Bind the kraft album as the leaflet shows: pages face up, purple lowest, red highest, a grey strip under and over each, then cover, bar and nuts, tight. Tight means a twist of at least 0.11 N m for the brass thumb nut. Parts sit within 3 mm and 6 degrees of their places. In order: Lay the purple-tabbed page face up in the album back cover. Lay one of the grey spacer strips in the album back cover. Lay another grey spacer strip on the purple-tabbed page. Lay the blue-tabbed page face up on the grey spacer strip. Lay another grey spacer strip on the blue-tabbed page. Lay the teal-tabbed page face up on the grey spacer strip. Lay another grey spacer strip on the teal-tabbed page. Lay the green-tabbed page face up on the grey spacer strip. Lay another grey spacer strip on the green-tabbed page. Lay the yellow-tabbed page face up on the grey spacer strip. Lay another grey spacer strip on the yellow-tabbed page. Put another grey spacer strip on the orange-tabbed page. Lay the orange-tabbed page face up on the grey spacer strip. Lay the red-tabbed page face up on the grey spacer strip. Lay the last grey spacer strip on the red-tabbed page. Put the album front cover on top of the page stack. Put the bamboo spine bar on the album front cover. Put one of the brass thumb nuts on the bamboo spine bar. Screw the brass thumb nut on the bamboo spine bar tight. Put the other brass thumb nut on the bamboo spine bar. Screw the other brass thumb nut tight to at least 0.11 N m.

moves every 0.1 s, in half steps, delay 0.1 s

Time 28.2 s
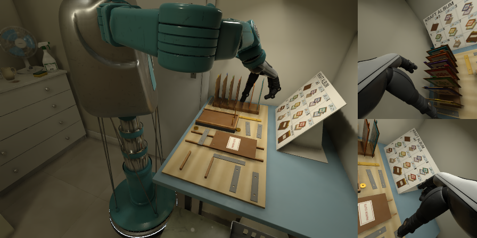C531 R566562391500600500598500521078t515488623i517606624m504557606e500507325 L560550507500600500402500479096t515512623i521394624m504394625e486504557

hold
hold
R497508496500502500500t500501500i500499500 L505504498503502499500t500499500i500501500m500501500
R496516491500506500500t500506501i500493501m500500499 L511508497504506500500t500494501i500506501m500507500
R490532484500510500500t500511501i500488501 L522516493507512499500t500489501i500511501m500512500
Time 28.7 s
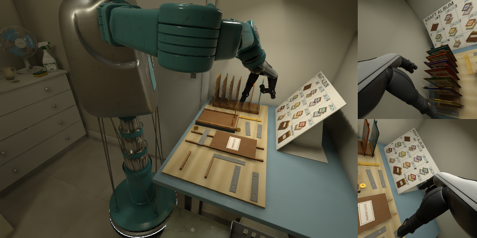C531 R566563391500600500598500520071t515488623i516605624m506543575e500507325 L560550507500600501402500480096t515512623i521395624m504394625e487504557

R488546476500514500500t500514500i500485497 L534524491512516499500t500485501i500514501m500512500
R481566468500520500500t500513495i500486490 L548534486515522497500t500487500i500512500m500512500
R476580459500524500500t500512489i500487483 L557540485520528497500t500488500i500511500m500512500
R474588455500526500500t500512484i500489487 L564546481522532496500t500487500i500511500m500512500
R473590452500528500500t501510487i501490493 L566548480525534495500t500487500i500511500m500512500
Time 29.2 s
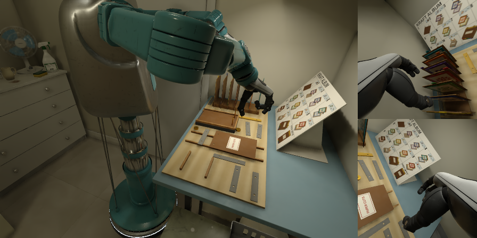C531 R561579383500600500600500503036t516510617i516579611m506543574e496513323 L572559504503599514400503500061t515491624i521415626m504415625e494508547

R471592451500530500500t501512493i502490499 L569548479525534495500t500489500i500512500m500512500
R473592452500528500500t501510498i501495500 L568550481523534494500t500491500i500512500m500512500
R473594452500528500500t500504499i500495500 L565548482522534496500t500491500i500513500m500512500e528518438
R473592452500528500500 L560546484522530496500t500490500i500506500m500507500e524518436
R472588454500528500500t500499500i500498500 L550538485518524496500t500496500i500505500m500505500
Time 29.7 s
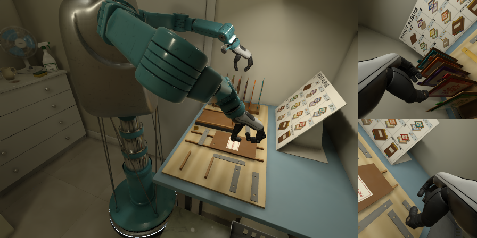C531 R555601371500600500598500480017t517524607i517569608m506543574e494518322 L588570500511595531404503527029t515476625i521433626m504432626e501513535

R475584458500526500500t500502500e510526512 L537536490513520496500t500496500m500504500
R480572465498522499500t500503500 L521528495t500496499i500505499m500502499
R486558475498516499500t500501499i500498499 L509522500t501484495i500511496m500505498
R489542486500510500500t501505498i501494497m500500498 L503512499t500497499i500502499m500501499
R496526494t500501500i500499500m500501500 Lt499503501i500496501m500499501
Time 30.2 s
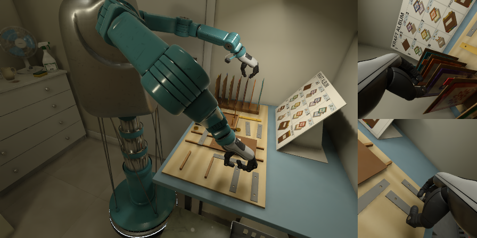C531 R549621361500600500592500460014t517525606i517567608m506543574e495525325 L596578499518591538409502541010t516465623i521442624m504439624e504517524

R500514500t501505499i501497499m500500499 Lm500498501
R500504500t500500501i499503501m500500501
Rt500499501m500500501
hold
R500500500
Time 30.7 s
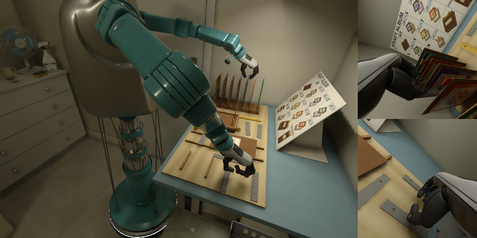C531 R548624361500600500591500458011t517528606i517565607m506543574e496527326 L596579498519591538409502541015t515468624i521438625m504438625e504518524

R500496500 L500504500
R500490500 L499514502
R491484500 L499522502500502500500
R477484502 L501526503
R465490502 L500528500
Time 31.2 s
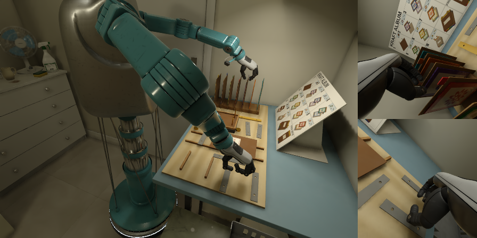C531 R546622361500600500591500459012t517527606i517566607m506544574e494525324 L596582499519591538409502541015t515468624i521438625m504438625e504520523

R456504502 L500526500
R463514501 L500518500
R481516502 L500514500
R497514501500498500500
hold
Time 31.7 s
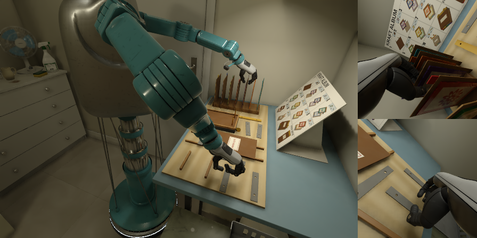C531 R540624361500600500591500459012t517527606i517566607m506544574e492526324 L596587499519591538409502541015t515468624i521438625m504438625e503523522

R500502500 L500500500
hold
L500500500
Lt500497500i500502500m500502500
R500508500 L504500497t500495500i500505500m500505500
R500516500 L505500496
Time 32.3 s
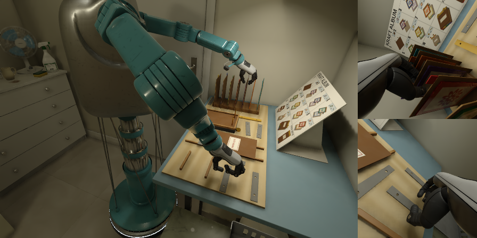C531 R540624361500600500591500459012t517527606i517566607m506544574e492526324 L596587499519591538409502541014t515467624i521439625m504438625e503523522

R502522501 L504500497t500496500i500505500m500505500
R502522501 Lt500496500i500505500m500505500
R501522503 Lt500496500i500505500m500505500
R499518502 Lt501500500i500504500m500501500
R500514500 Lt502485494i499509496m500504497
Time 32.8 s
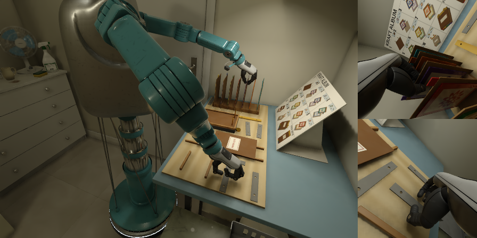C531 R540629361500600500591500459012t517527606i517566607m506544574e494529326 L597587498519591538409502541002t515462625i521446626m504446626e504523520

R500508500 L500500500t504470485i498518490m500509494
R500504500 L500494500t506460477i498525485m501512493
L500488500t505463478
L500480500t505463478m501513493
L500478500
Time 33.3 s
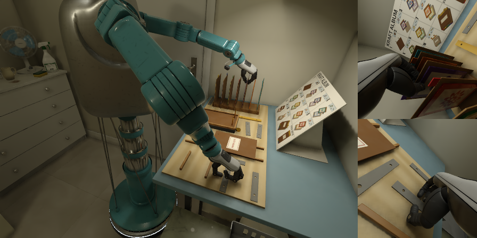C531 R540631361500600500591500459012t517527606i517566607m506544574e494531326 L597586498519591538409502541000t516460623i521447625m505446624e504522521

L500482500
L500488500
hold
hold
hold
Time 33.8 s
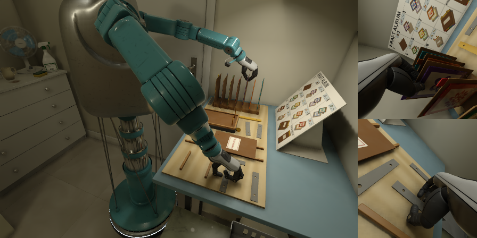C531 R540631361500600500591500459012t517527606i517566607m506544574e494531326 L597582498519591538409502541000t516459623i521447625m507446624e504520522

R499500497t501505500i501495500
hold
Ri500495500
Rt500498500i500499500
Rt500501498i500498498m500500499
Rt500503498i501496498m500500497
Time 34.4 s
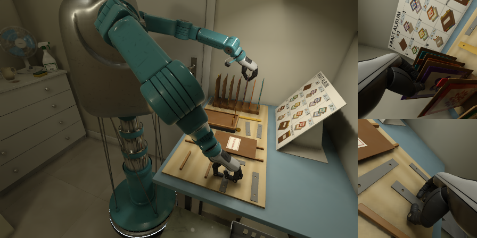C531 R540631361500600500591500459009t518529607i518563608m506544574e494531326 L597582498519591538409502541000t516459623i521447625m507446624e504520522

hold
Rt500504499m500500497
R500496500i500495498m500500497
R500490500m500500497
R500482500t500504498i501495498m500500497
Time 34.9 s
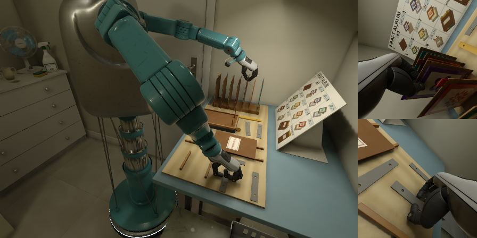C531 R540631361500600500591500459008t518530607i518563608m506544569e494530326 L597582498519591538409502541000t516459623i521447625m507446624e504520522

R500476500e501482494
R500474500m500500497
R500476500
R500482500m500500497
R500488500
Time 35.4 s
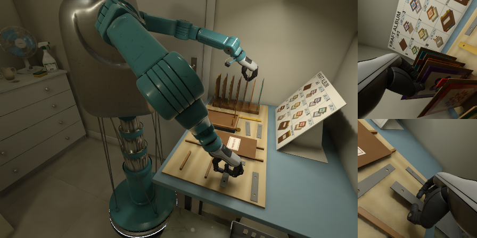C531 R539625361500600500591500459008t518530607i518563608m506544565e493526324 L597582498519591538409502541000t516459623i521447625m507446624e504520522

R500494500
Rm500501499
hold
hold
R500492500
R500480500
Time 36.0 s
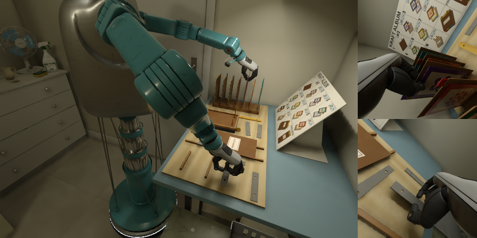C531 R539623361500600500591500459009t518530607i518563608m506545563e493526323 L597582498519591538409502541000t516459623i521447625m507446624e504520522

R500460500
R501442503
R506424519
R513420540
R524440571
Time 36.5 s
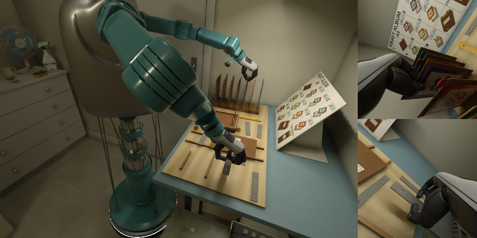C531 R540610364500600500591500459009t518530607i518563608m506545563e489520320 L597582498519591538409502541000t516459623i521447625m507446624e504520522

R534468596502500501500
R538488610e583532565
R539498612
R538500614502502501500
R536500613
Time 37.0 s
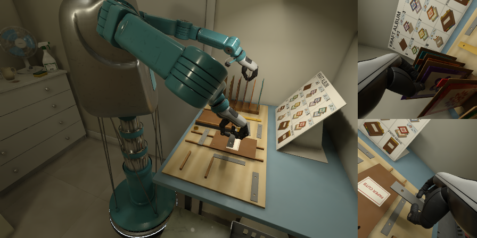C531 R549604389500600501591501459009t518530607i518563608m506545563e505525332 L597582498519591538409502541000t516459623i521447625m507446624e504520522

R537500611e562526593
R537500611e555522598
R537498611e547520601
R536498613503500499500e539518603
R539500612e532514604
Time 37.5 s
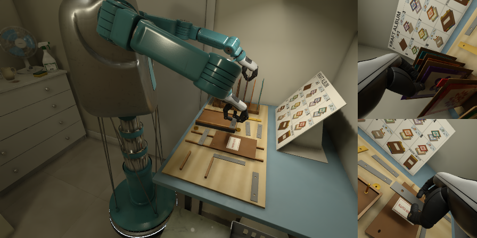C531 R559604418499600502591502458009t518530607i518563608m506545563e520533357 L597582498519591538409502541000t516459623i521447625m507446624e504520522

R537500611e524512607 L500498500
R536500609e515510607
R532504600503500499500e506508602
R524518575
R515534546
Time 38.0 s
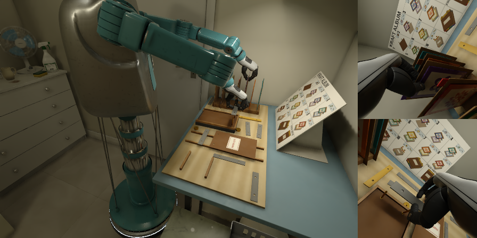C531 R568604446499600503591502458009t518530607i518563608m506545563e526536385 L597582498519591538409502541000t516459623i521447625m507446624e504520522

R508536520
R504526506
R502514501
R499506497 Lt506464479m498514493
hold
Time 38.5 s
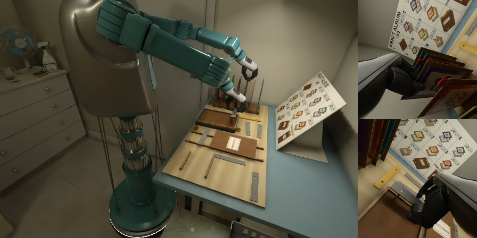C531 R570611450499600504591502458009t518530607i518563608m506545563e524539393 L597582498519591538409502541000t516459623i521447625m506446624e504520522

hold
Li498525486m501511494
R500502500
R498508499498502499500
R499510497496502498500 Lm500512493
R500510500
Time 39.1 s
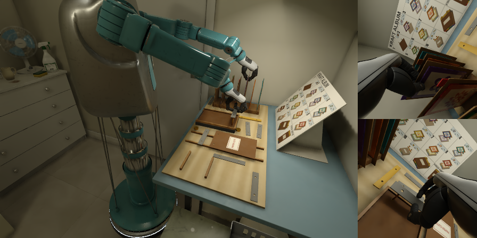C531 R569612450500600503590501457009t518530607i518563608m506545563e523540394 L597582498519591538409502541000t515459623i521447625m505446625e504520522

R502508501
R500506500
R501504498
R500504500
R500506500
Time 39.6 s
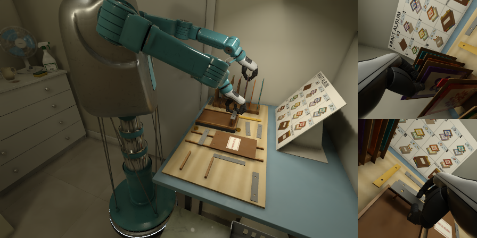C531 R570614450500600502590501457009t518530607i518563608m506545563e523541394 L597582498519591538409502541000t515459623i521447625m504446625e504520522

R500508500
R500508500
hold
hold
hold
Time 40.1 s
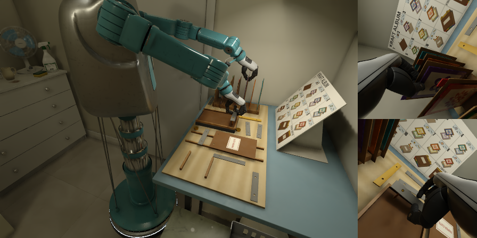C531 R570615450500600502590501457009t518530607i518563608m506545563e523541395 L597582498519591538409502541000t515459623i521447625m504446625e504520522

R500502500
R500506500
R498512499
R498518499
R500524500
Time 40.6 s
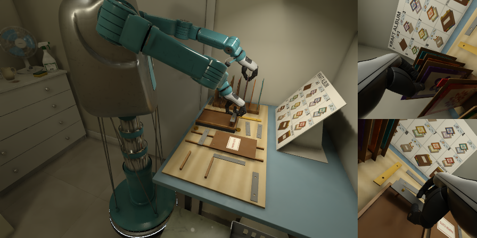C531 R569617450500600502590501457009t518530607i518563608m506545563e522543395 L597582498519591538409502541000t515459623i521447625m504446625e504520522

R500526500
R499524502
R499522502
R500514500
R500508500
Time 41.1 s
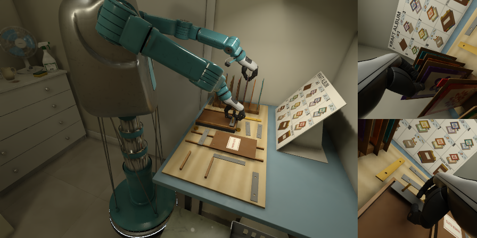C531 R569623450500600502590501457009t518530607i518563608m506545563e520545398 L597582498519591538409502541000t515459623i521447625m504446625e504520522

R500504500
hold
hold
Rt501504498i500497499
Rt500501500i500499500
Rt500499500i500501500
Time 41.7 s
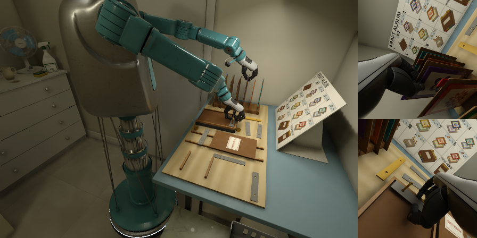C531 R569624450500600502590501457009t518530607i518563608m506545563e520546398 L597582498519591538409502541000t515459623i521447625m504446625e504520522

Rt500498500
Rt500497500i500503500
Ri500503500m500499505
Rm500500506
Rm500500506
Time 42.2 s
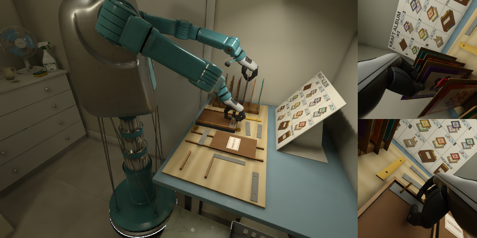C531 R569624450500600502590501457013t518527607i518566608m506544566e520546398 L597582498519591538409502541000t515459623i521447625m504446625e504520522

Rm500500506
Rm500499505
R500498500
R500490500e508490497
R500480500m500500501
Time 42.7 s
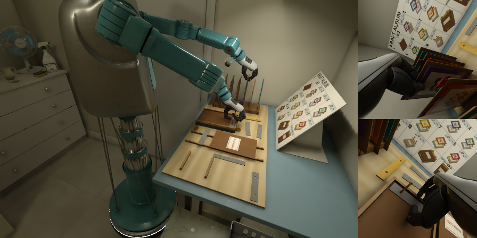C531 R569624450500600502590501457013t518527607i518566608m506543573e520546398 L597582498519591538409502541000t515459623i521447625m504446625e504520522

R500460500
R499442497
R497422492500498500500 L496498494
R496416482499492502500e524456449 L491494482
R490440454499476502500e519460420 L484486465
